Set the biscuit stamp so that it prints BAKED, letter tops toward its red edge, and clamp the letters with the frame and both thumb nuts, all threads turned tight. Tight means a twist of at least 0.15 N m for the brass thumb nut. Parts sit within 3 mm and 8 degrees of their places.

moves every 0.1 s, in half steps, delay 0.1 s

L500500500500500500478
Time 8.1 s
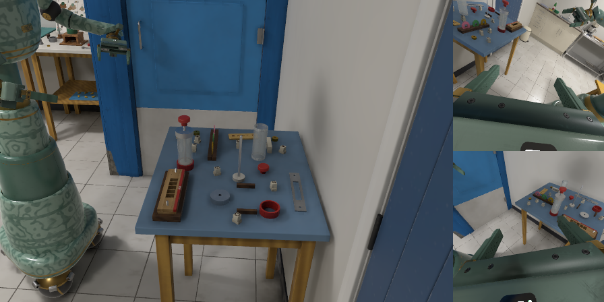C531 R369615505571540559570476432110e265585503 L379628646521534408406482471110e298588696

R506482501496500500500 L503486492504500497500
R516456502488502499500 L509464479509500489500
R522442501465496488500 L513454473518506466500
R520446500437482470500 L513458475528518439500
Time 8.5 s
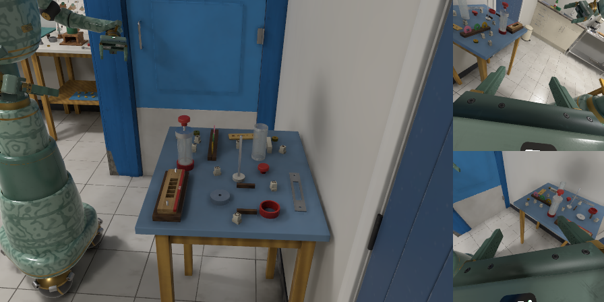C531 R371609506571543556569471434110e264584501 L380624644523537410405489471088e297588696

R516456500421468458500e507504505 L511466479534528420500e487512474
R514466500417462455500 L508474483537534414500e490514469
R512474499417458455500 L508478487537536416500e493512473
R510476499417456455500 L508478487537538416500e497510477
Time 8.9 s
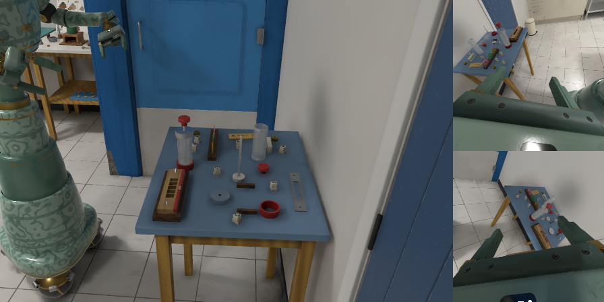C531 R374601505573550546564426479110e266584501 L382618640528544415412547495088e294589692

R508476501417454457500 L505478489536540418500e497510477
R508476501418454462500 L505478489538540420500e499508478
R510476501416452463500 L508478487538542420500e500506480
R510476499416450463500 L508476487540544418500e502506482
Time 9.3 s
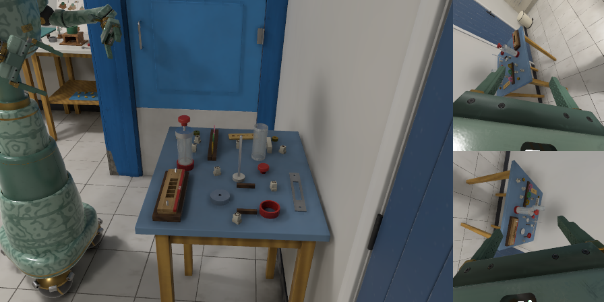C531 R376596506575554539536418545110e267585501 L383613637532548419456584532088e293591688

R510478499416450465500 L508478487542544421500e502506486
R508476499415450467500 L507478489542544423500e501504488
R508476499415450469500 L507478489542546423500e503502490
R508476499415448471500 L506476487544546423500e505502493
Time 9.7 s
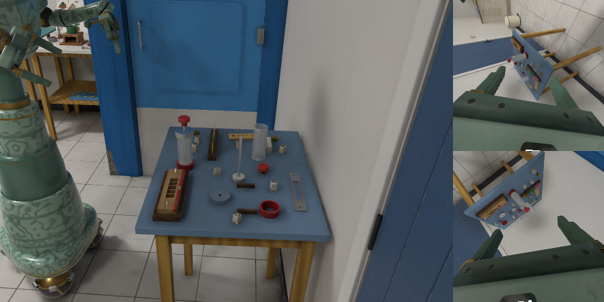C531 R378591505575558531494459591110e269583499 L385609634536552423520577561088e294592684

R508476501415446473500 L506478487546546425500e505502495
R508476499414446475500 L506478487545548427500e508502497
R510476499414446475500 L507478489547550427500e510500501
R510476499416446477500 L507478489547550429500e511500505
